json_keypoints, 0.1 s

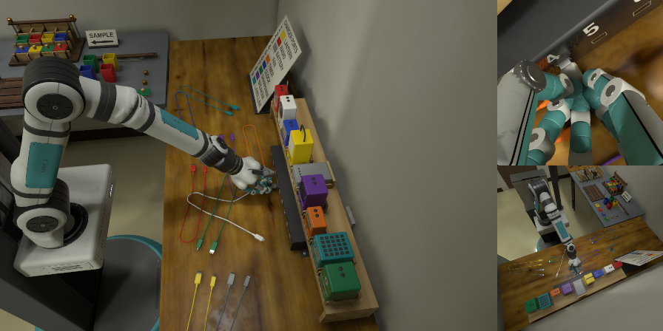R 656 106 23, 64 0 -77, -77 0 -64, 1, tips 0 -12 141, 15 -3 152, 8 5 147, -3 5 150, -11 -2 152. Base. Camera 514 -505 906, 8 62 -78, 99 -12 1
{"arm": {"points": [579.3, 106.3, 115.3, 664.4, 106.5, 30.0, 647.9, 106.5, 16.3], "thumb": [0.0, -11.5, 140.9], "index": [15.0, -3.2, 151.9], "middle": [7.6, 5.0, 147.5], "ring": [-2.9, 4.9, 149.7], "little": [-11.0, -2.2, 152.0]}, "base": [0.0, 0.0, 0.000]}

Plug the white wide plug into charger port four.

{"arm": {"points": [588.0, 106.0, 117.6, 677.1, 105.8, 35.8, 653.8, 105.8, 16.1], "thumb": [0.0, -11.1, 141.1], "index": [-14.2, 4.2, 135.3], "middle": [-7.2, -10.3, 135.2], "ring": [9.8, -13.7, 137.3], "little": [16.6, 4.9, 136.7]}, "base": [0.2, 0.2, 0.000]}
